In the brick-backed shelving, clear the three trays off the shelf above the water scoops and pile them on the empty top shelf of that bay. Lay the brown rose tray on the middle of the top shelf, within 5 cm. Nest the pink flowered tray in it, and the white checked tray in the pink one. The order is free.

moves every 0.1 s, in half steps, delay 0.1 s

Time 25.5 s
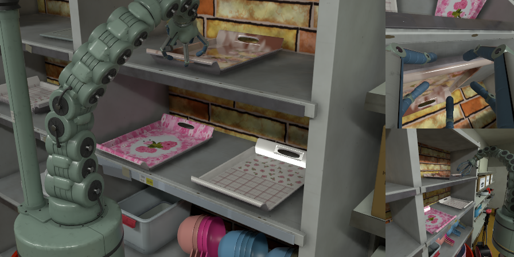C522 R493589656500566575486426566079t500454691i544486692m527537691r473537691l457486691e460552560

R459476446496506494500
R450484437496506494500
R442494429
R440498431498502498500
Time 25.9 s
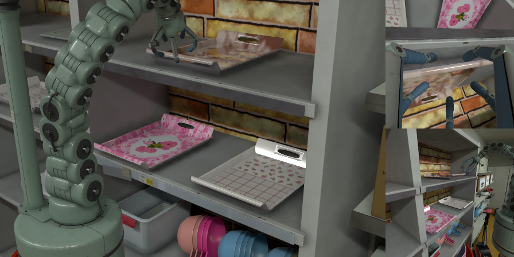C522 R485584645508568573486428568079t500454691i544486692m527537691r473537691l456486691e448548549

R455500446
R472502466
R487502485
hold
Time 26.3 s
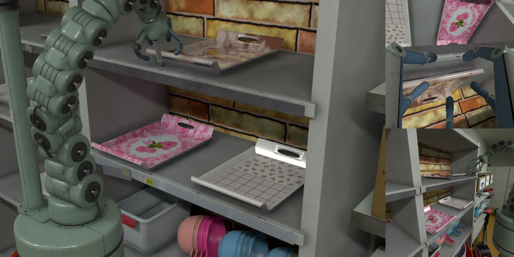C522 R475584634510568573486429569079t500454691i544486692m527537691r473537691l456486691e439548537

hold
R500500502498500500500
hold
hold
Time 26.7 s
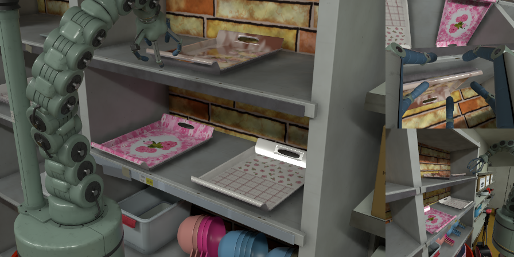C522 R475584633509569572486429569079t500454691i544486692m527537691r473537691l456486691e438548537

R500504500
R502516500e500516500
R502530500e500532500
R500542500e500544500
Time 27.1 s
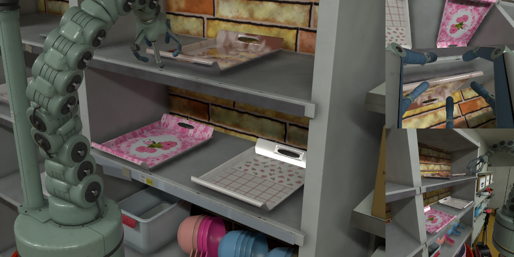C522 R475585633509569572486429569079t500454691i544486692m527537691r473537691l456486691e438549537

R500552500e500548496
R500552500e500548496
R500548500e500546498
R500544500e500544500
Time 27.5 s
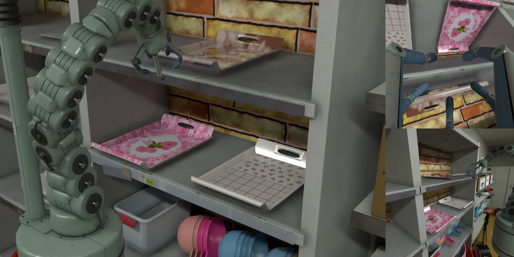C522 R475595633509569572486429569079t500454691i544486692m527537691r473537691l456486691e439558537

R500544500e500544500
R500542500e500542500
R500540500e500542500
R500540500e500542500
